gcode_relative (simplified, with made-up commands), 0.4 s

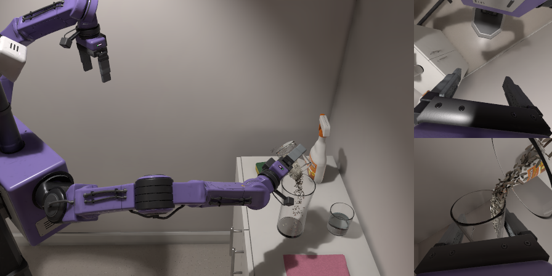R 693 -565 298, 100 2 8, 6 40 -91, 79. L 360 -9 521, 0 0 -100, 0 100 0, 94. Camera -193 -1047 1126, 56 56 -61, 70 -71 0

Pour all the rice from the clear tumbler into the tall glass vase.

T1 G91 G1 X-2.2 Y-9.0 Z4.7 A8.1 B-1.2 C-0.1 S68.5
